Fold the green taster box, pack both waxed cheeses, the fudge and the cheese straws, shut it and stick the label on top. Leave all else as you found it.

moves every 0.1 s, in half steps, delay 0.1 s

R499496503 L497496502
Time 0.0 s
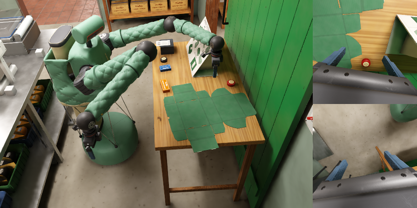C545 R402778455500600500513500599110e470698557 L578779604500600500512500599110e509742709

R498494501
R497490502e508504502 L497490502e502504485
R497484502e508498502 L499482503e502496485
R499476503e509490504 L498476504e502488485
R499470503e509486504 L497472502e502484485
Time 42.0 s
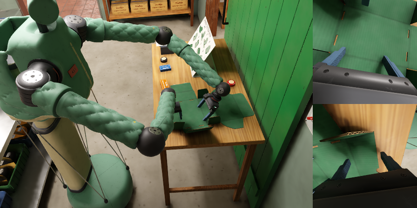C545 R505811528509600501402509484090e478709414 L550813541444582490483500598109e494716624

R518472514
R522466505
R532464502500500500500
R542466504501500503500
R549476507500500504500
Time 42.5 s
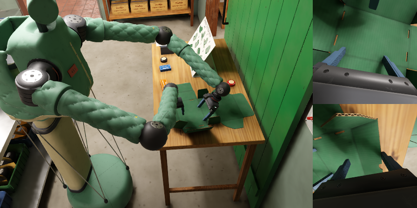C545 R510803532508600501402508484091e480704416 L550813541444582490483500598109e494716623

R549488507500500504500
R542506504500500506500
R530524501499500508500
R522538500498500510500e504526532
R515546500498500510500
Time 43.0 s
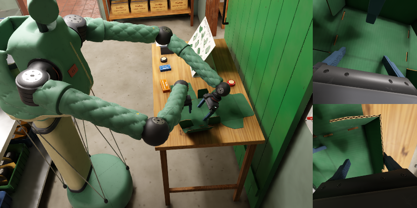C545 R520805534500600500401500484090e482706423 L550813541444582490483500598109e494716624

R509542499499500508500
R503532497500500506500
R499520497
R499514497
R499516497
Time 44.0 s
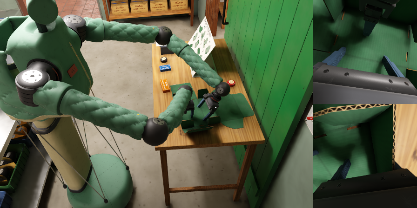C545 R522814534497600499401497484089e482711425 L550813541444583490483500598109e494716623

R509518499 L522456515497510497500e510478491
L528418542490528481500e502444538
L521394569485550464500e492424579
L508396587480566453500e474422606
L502406591477576450500
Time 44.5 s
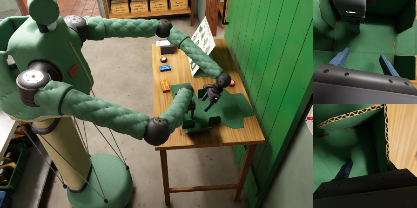C545 R524814534497600500401497484076e482710426 L555796552459591497512509599089e491699642

L501438582480584459500
L507464574485592468500e465474564
L507488563491596475500e474486543
L508506559494596478500e474498537
L507542552494588483500e479512526
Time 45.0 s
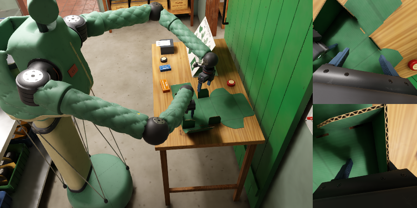C545 R524814534497600500401497484076e482711426 L557784573491600501583507555089e479691663

L505576541495570485500
L502594522497540490500
L498592506499514497500
L488556497
L479514494
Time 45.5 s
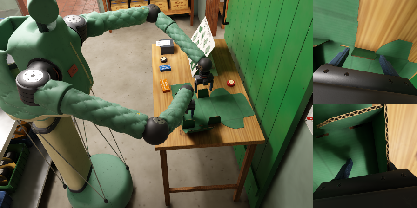C545 R524814534497600500401497484076e482711426 L557805580499600500599501515089e476700664

L476488496
L478478495e503494499
L476474495e502488501
L473470493
L465470495
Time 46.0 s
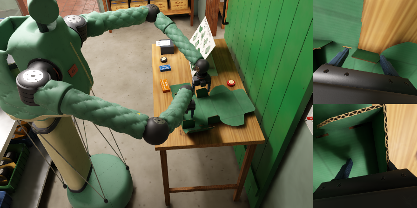C545 R524814534497600500401497484076e482710426 L553801580501600500599499516090e474696668

L457470493
L444472490
L432476487
L423486488
L423498488e488502513
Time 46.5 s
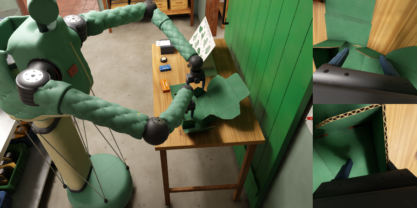C545 R524814534497600500401497484076e482711426 L543794578502600500599498516090e470694673

L427510488e493506506
L440518488e497510501
L459524490
L472524489
L485520494
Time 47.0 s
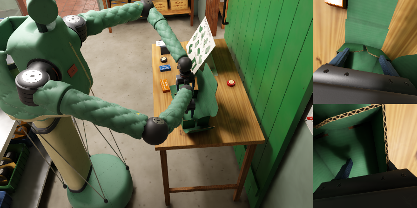C545 R524814534497600500401497484077e482711426 L527794575502600500599498516088e467694677

L487520495
hold
hold
hold
R491506496499498508500 L490520498501500503489
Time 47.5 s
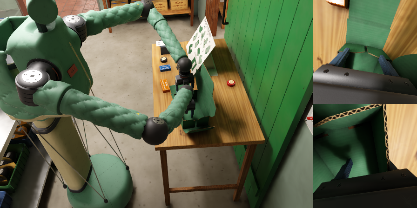C545 R524814534497600500401497484077e482711426 L527794575501600500599499516088e467694677

R485490494498496506500 L492520499
R483462493498496504500e505478498 L494520500
R489428495e506460490
R497396492501500498500e506446479
R501380481502506496500e503440467 L500516500
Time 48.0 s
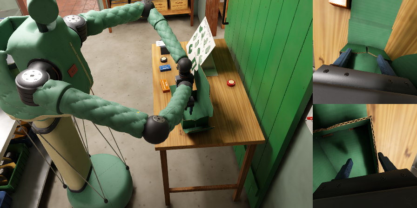C545 R522800533498600499402498482075e483702421 L526795574499600500599501515077e467694676

R515384458501534498500e494446452
R523406438502564501500e486462445
R531440424503584503500e480480442
R534464421503592503500
R535474419503598503500
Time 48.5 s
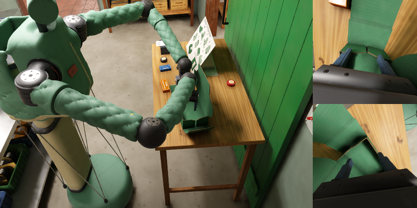C545 R529779517498600502409498540075e478692405 L526795574499600500599501515077e467694676

R534478421502596505500e476506453
R537478416502600505500e473500450
R539478414503594503500e472500452
R538490401507574505500e464510444
R540504387511552505500e458518440
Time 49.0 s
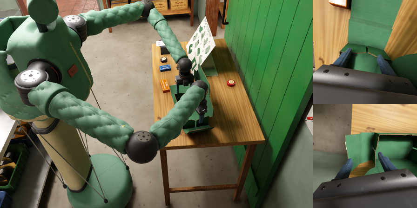C545 R539774494498600508470492595075e469692388 L526795574499600500599501515077e467694676

R535526387516528504500e454530443
R529546402518508503500
R516572435518500503500
R506576481518500503500
R491542544518500503500e505548524
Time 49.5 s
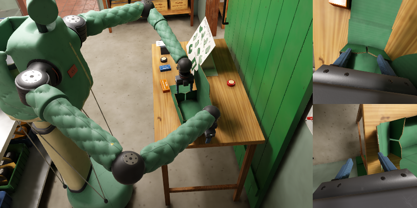C545 R546789473495597524483475595075e458703377 L526795574499600500599501515077e467694677

R482494596518500503500e520528536
R479478610521500502500e525524540
R480490596523500503500
R483504584526500504500
R483518579528500505500
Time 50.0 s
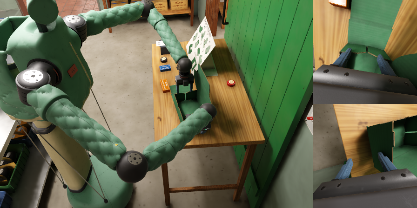C545 R541788498492590543484456588075e461711384 L526795574499600500599501515077e467694676

R482526575522500505500
R484526565512500503500e513538542
R487520557503498499500e521518543
R488516551494498498500e526506543
R495510543486500492500
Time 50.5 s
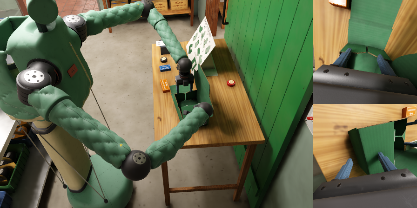C545 R538793516490585551485448584075e464719393 L526795574499600500599501515077e467694676

R503504536480500485500
R506502528472502480500
R508506518463504479500
R511512509460504477500
R511516500460504475500
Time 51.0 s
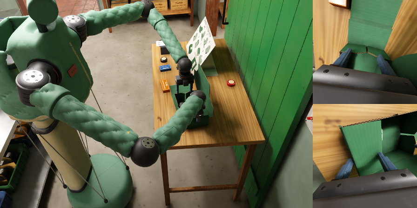C545 R540795523505595530480471594076e472711401 L526795574499600500599501515077e467694676

R508510497474504483500
hold
hold
hold
R504514491487502490460e514490525
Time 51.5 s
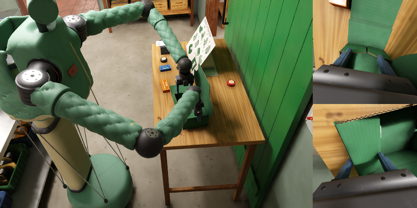C545 R542797523514598516480487597076e476706407 L526795574499600500599501515077e467694676

R509526484476506484460
R511528479483504484460
R508528480496500490470
R502532484500500494500
R502536486
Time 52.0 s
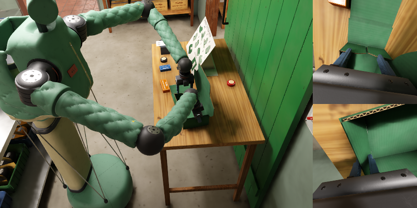C545 R544803518525597505482500598020e477706409 L526795574499600500599501515077e467694676

R502538486
R502530486
R498522488
R497516492
R498510495
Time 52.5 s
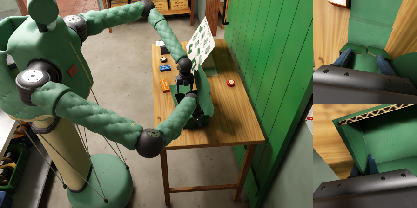C545 R544811516525597505482500598020e476710409 L526795574499600500599501515077e467694676

hold
L499516502501500498500
hold
hold
hold
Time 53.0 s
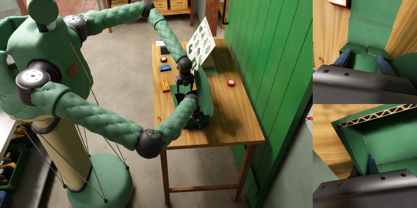C545 R544811516526597505482500598020e476710409 L526795574499600499599501515077e467694676

R499498497500500500489
hold
R499500497
hold
hold
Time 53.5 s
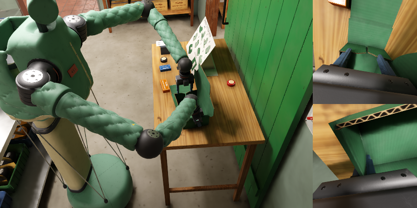C545 R544811516525597505482500598009e476710409 L526795574499600499599501515077e467694676

hold
R500500496
R500504496
R500510496
R500516496e503508514
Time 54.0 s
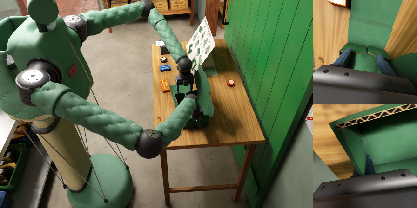C545 R544811516526597505482500598009e476710410 L526795574499600499599501515077e467694676

R500522496
R500528496
R500532496
R500536496
R500536496
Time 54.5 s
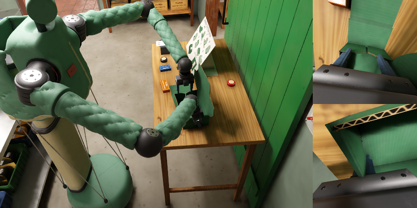C545 R544813516525597504482500598009e476711411 L526795574499600499599501515077e467694676

R502536496
hold
R502534496
hold
hold
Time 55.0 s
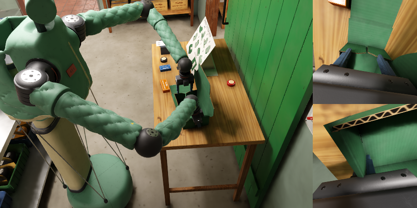C545 R544813516524597504482500598009e476711411 L526795574499600499599501515077e468694676

R502540496
R502544496
R502546496
hold
hold
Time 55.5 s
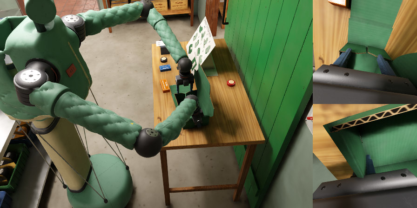C545 R544813516524597504482500598009e476711411 L526795574499600499599501515077e468694676

R502548496
R502550496
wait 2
R503528497
R503508497
R503496497e501498498
R503488497e503492499
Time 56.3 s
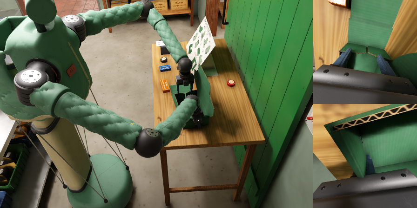C545 R544813516523597504482500598009e476711411 L526795574499600499599501515077e467694676

hold
R499492497
hold
hold
R499494497502500496507
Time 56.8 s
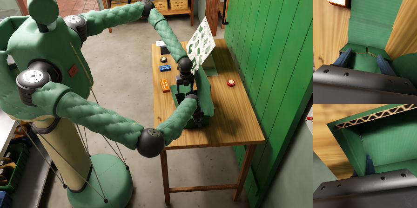C545 R545812516524597504482500598009e476709410 L527795574499600499599501515077e467694676

R499492497
hold
hold
hold
hold
